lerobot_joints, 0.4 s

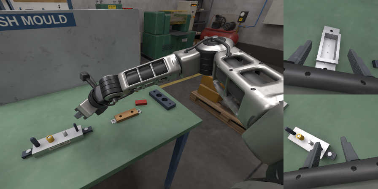R joints 97 34 -109 106 -127 38 55, 536 -25 984, 57 46 -68, 62 -78 0, 46. L joints 13 46 -1 107 -135 64 6, 538 361 952, 76 -11 -64, -14 -99 0, 84. Torso joints 426. Base. Camera 116 -44 1315, 70 -41 -58, -50 -87 0
{"right_j1.pos": 97.2, "right_j2.pos": 34.2, "right_j3.pos": -109.1, "right_j4.pos": 106.0, "right_j5.pos": -127.5, "right_j6.pos": 38.2, "right_j7.pos": 55.4, "right_grip.pos": 41, "left_j1.pos": 13.0, "left_j2.pos": 45.9, "left_j3.pos": -1.0, "left_j4.pos": 107.2, "left_j5.pos": -134.7, "left_j6.pos": 63.9, "left_j7.pos": 6.1, "left_grip.pos": 76, "t1.pos": 425.8, "forward.pos": 0.0, "left.pos": 0.0, "turn_left.pos": 0.0}

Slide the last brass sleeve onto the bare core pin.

{"right_j1.pos": 99.9, "right_j2.pos": 45.1, "right_j3.pos": -113.5, "right_j4.pos": 102.5, "right_j5.pos": -119.2, "right_j6.pos": 30.8, "right_j7.pos": 43.3, "right_grip.pos": 41, "left_j1.pos": 13.0, "left_j2.pos": 45.9, "left_j3.pos": -1.0, "left_j4.pos": 107.2, "left_j5.pos": -134.7, "left_j6.pos": 63.9, "left_j7.pos": 6.1, "left_grip.pos": 76, "t1.pos": 425.8, "forward.pos": -0.1, "left.pos": 0.1, "turn_left.pos": 0.0}
